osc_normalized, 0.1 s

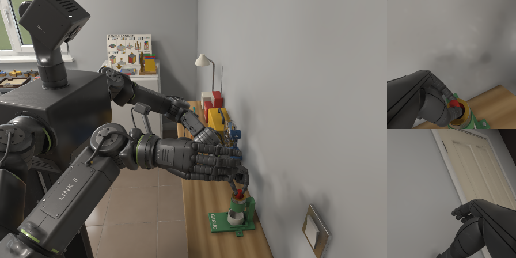R 541 -182 500, 80 54 -24, 60 -71 38, 81, tips 13 -10 103, 18 89 104, 3 90 105, -11 90 102, -24 88 86. L 571 119 146, 18 -39 -90, -94 -34 -4, 2, tips 14 -29 104, 13 -50 105, 6 -37 53, -9 -36 47, -18 -35 43. Base. Camera 597 -603 791, -22 84 -50, 97 26 1

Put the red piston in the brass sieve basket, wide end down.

[0.000, 0.000, 0.000, 0.000, 0.000, 0.000, -1.00, 0.000, 0.000, 0.000, 0.000, 0.000, 0.000, 0.000, 0.000, 0.000, 0.000, 0.000, 0.000, 0.000, 0.000, 0.000, 0.000, 0.000, 0.000, 0.000, 0.000, 0.000, 1.00, 0.000, 0.000, 0.000, 0.000, 0.000, 0.000, 0.000, 0.000, 0.000, 0.000, 0.000, 0.000, 0.000, 0.000, 0.000, 0.000, 0.000, 0.000]
